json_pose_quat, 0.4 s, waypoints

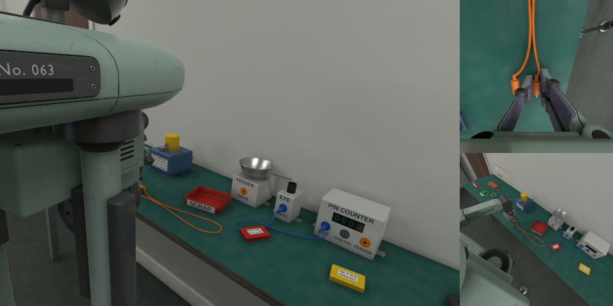R 577 216 18, 0 0 -100, -98 21 0, 13. Base. Camera -141 -387 472, 89 33 -31, 38 -92 11
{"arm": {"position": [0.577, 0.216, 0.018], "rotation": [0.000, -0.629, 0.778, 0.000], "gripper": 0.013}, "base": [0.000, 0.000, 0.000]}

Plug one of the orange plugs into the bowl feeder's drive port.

{"arm": {"position": [0.577, 0.216, 0.030], "rotation": [0.000, -0.629, 0.777, 0.001], "gripper": 0.000}}
